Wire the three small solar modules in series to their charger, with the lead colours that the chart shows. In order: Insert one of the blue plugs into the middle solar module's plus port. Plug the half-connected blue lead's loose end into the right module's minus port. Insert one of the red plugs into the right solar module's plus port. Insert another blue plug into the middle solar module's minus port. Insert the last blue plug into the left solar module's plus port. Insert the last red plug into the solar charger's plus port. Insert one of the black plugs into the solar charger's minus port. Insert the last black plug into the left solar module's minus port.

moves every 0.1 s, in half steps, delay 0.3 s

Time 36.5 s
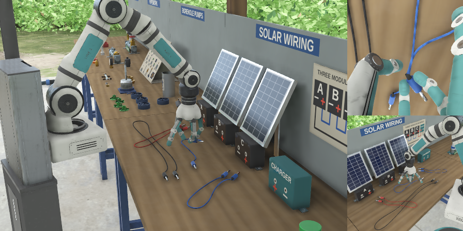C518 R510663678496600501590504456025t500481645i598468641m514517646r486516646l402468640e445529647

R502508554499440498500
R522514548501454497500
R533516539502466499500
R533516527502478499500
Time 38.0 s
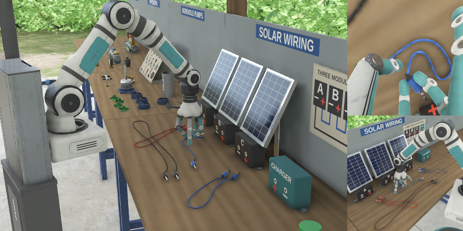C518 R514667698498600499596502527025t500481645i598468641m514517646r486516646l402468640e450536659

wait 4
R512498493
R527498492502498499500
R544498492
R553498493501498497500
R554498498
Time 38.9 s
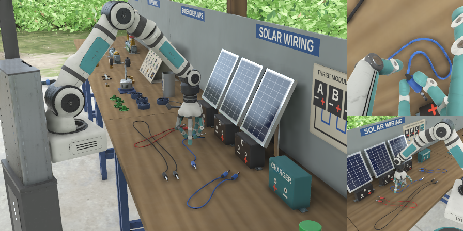C518 R515667698499600499596502527025t500481645i598468641m514517646r486516646l402468640e451536659

R548498504
R537498505
R525498504502500499500
R518498504
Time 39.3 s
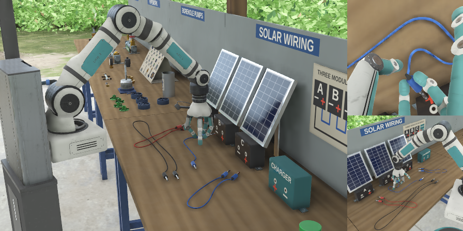C518 R525667697500600500596501528025t500481645i598468641m514517646r486516646l402468640e456540659

R515496503501500497500
R510494501503502489500
R504494500506504478500
R499496498507502471500
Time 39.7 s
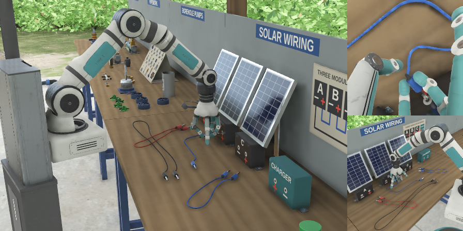C518 R532667699500600500596500528025t500481645i598468641m514517646r486516646l402468640e459544660

R496500497509502470500
R496500497507500480500
R498498496502500492500
R499498498
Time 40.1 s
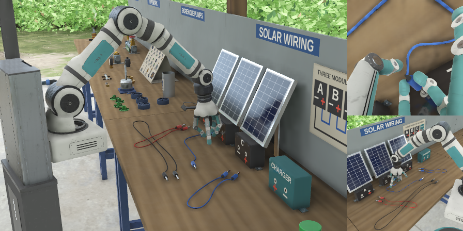C518 R534667699513599503595487527025t500481645i598468641m514516646r486516646l402468640e456540659

hold
R499498498
Rt500504498m496497497r504497497
R502498499t500508496i498501501m493493496r507493496l502501502
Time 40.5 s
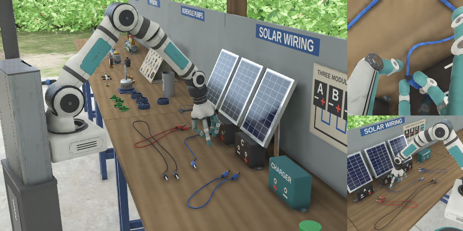C518 R533667699522597506594477526025t500481645i598468641m514516646r486516646l402468640e453538658

R506498499501500497500i496501502m493493495r507493495l505501503
R512498500t500506497i495502503m493494496r507494496l506502503
R512498500503500496500i495502503m493496497r507496497
R513494502503500496500i495501502l504501502
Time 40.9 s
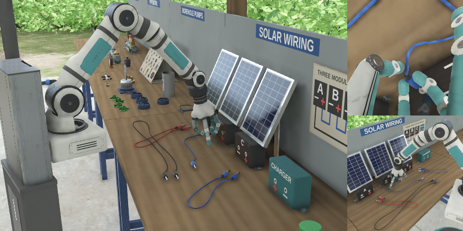C518 R534667700522597506594477526018t500486642i597469641m513513644r487513645l403469641e453538658

R513496502
R513502502501500497500t500503499l502501501
R512504500i499500501m493499498r508499498
R510500501501500497500t500504498
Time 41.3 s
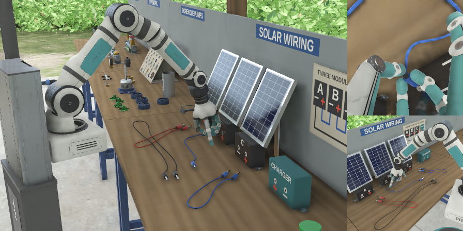C518 R536667700524597507593475526013t500487642i591471644m512509643r487509643l409470644e454539658

R506496499501500497500t500505498
R506494499
R504494500
R504494498r509498497
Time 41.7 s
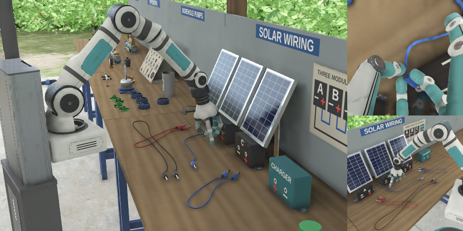C518 R537668701525597507593474526013t500487642i590470645m512508643r487508643l411471645e455540659

Rm492498497
Rt500505497
hold
R502496499502500495500t500512493i502500499m488493494r512493493l499499500
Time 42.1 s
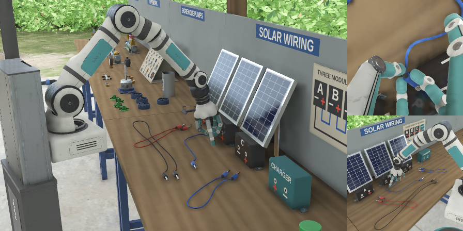C518 R537667700525597507593474526013t500487643i589471645m513508643r487508644l411471645e455539658

R501498497504500486500t500517489i501500499m486489490r515489489
R501498497506500481500
R501498497506500481500t500516489i499500500m486489489r515489489l501500500
R502498499505500484500t500516489
R504496500505500488500
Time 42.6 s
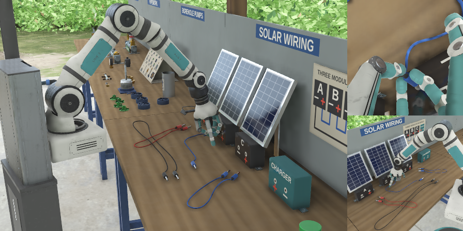C518 R537667701527596507592472525011t500488642i590471645m512508643r487508644l410471645e454538658

R510496501502500492500
R518496504t500511493m489495494r509497496
R523494505t500507496i502500499m491498497r507500499l499500500
R528494505t500504498i504499498m494501499r505503501l496499499
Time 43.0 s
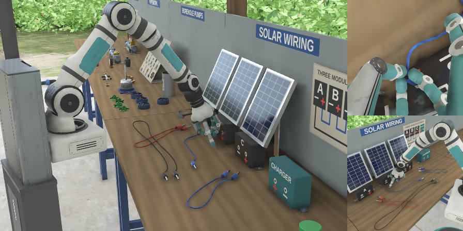C518 R537667700539592510588460524001t500492640i589471645m509503641r492502640l411471645e452537658

R528496505t500501500i506498497m495504501r503506502l494498497
R525496504t500498502i508497496m497506502r502508504l493498496
R523494504t500497502i509497495m497508503r501509504l491497495
R525494504t500498502i509497495r501510505l491497494
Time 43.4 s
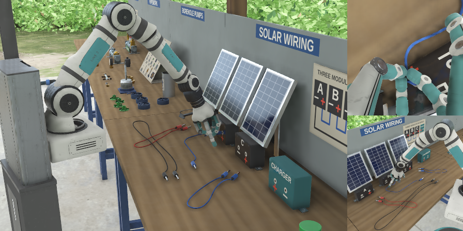C518 R539667701540591510588459524002t500491641i591471644m510503641r492501640l409470644e452538658

R526496506t500501500i507498496m496509503r502510504
R526498506t500504499m495509504r502510505l494498495
Rt500506497i504499497m494510504r502511505
Rt500507496m494510504r503511506
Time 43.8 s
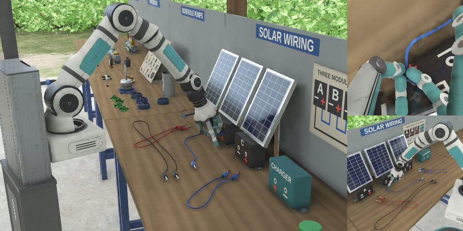C518 R541667701540591510588459525006t500486644i600467639m511499640r492499639l398467639e454539658

Rt500509496m493510504r503511506l496499496
Rt500510495i501500499r504510505
Rm495508503r502509505l496499497
R511500503t500508496m496509504r501510506l496499497
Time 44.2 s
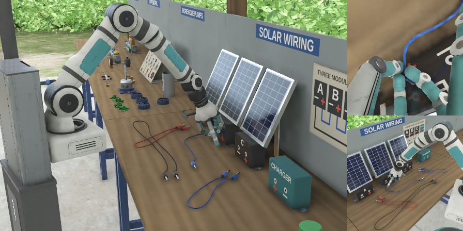C518 R542667701540591510588459524008t500485646i605466636m511496639r492496637l396466637e454539659

R500500500t500499498i503499497m500516506r496516508l493498494
R486502496t500490500i506498495m505522508r491523509l493498494
R475500491502500499500t500487501i506498495m507523507r490524508l494498494
R475498491t500488502m508524507r491524507l496499496
R480496493m505520504r496514503l497499497
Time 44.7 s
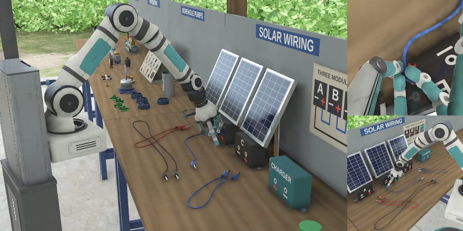C518 R541667701540591511588458524008t500485646i607465634m512498639r492497638l393465635e453538658

R480494493t500498500m501508501r500505501l496499496
R480488493m499501500l496498496
R472478490498506505500t500499500
R461468487495514516500
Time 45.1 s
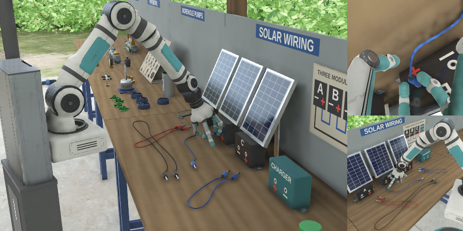C518 R537667700541591511587458524042t500472647i613463629m518523647r482523647l391465633e451536657

R448460481497524527500t500497500m501500500r499502500l496499497
R441456471498538533500t500499500m500499500r499500500
R446462459498550533500t500497500m501501500r498502500l498500498
R459472447501558527500
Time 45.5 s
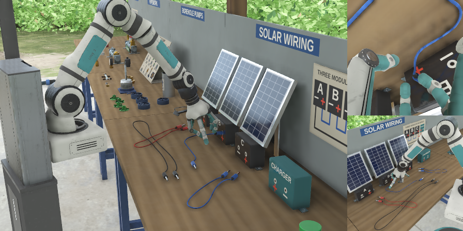C518 R531663698537593508590462520043t500471647i613464629m517525647r483524647l390464631e446533656

R475484438502562520500
R484494433503564514500
R488498433504564511500
R490498432506562511500
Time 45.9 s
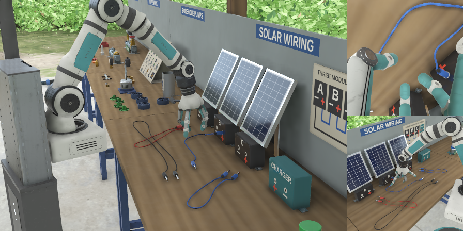C518 R519656690517599499598483488046t500468647i613464629m518525647r482525647l387464629e441528652

R492496431506562511500
R494496430507564508500
R494498430507564508500
R495498428508562507500
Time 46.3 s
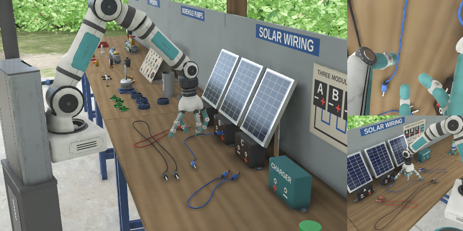C518 R516655677506600497583493445048t500468647i613464629m519525647r481526647l387464629e441527646

R495498432509558504500
R495498437508554502500
R497498449506544503500
R496498463504530503500
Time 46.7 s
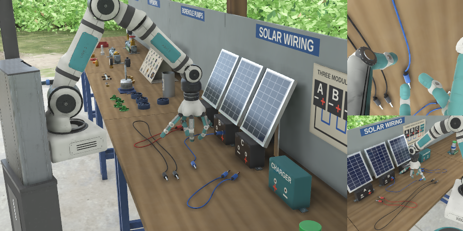C518 R515655662500600501549501413048t500468647i613464629m519525647r481526647l387464629e441526640

R497498479503516501500
hold
hold
hold
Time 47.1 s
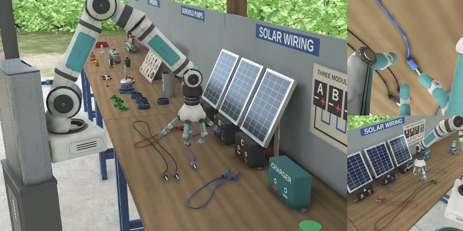C518 R515655652499600506520506402048t500468647i613464629m519525647r481526647l387464629e440525635

hold
R498510501
R496524502
R496544502500498500500
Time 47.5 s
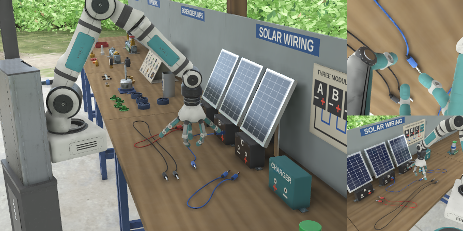C518 R514655650499600507515507401048t500468647i613464629m519525647r481526647l387464629e440525635

R497558504499496498500t500502500m499499500r501499500
R496566505t500503499m498497499r502498499l501500501
R497560504500498500500t500506498i497501502m496495498r504495498l505501504
R498546501500498500500t500502500i500500499m499498500r502498500l500499500
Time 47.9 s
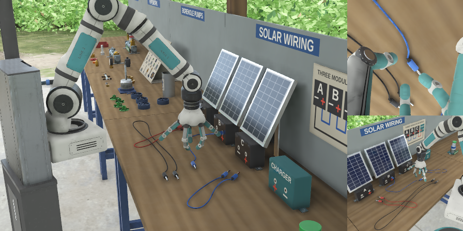C518 R514658651499600507515507401048t500468647i613464629m519525647r481526647l387464629e443526635

R497530499i500500499m499499500r500499500l499500500
R497516499t500503499i501499499m498498499r502498499l501501501
Rt500501500i504499496m499498500r501499500l499500499
R499502498t500504501m498497501r502497501
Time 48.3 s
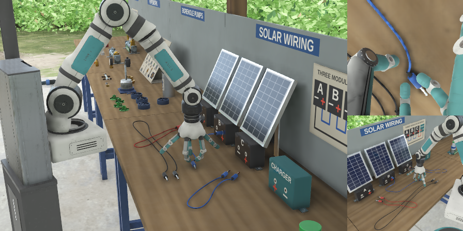C518 R514673652498600506518507402039t500472645i609465632m516522646r484522646l390464631e451531637

R499502498i504499496l498499498
Rt500503501m498497501r502497501
Rt500501500m499500500r501500500
Rt500503498i502499498m498498498r502498498l502501502
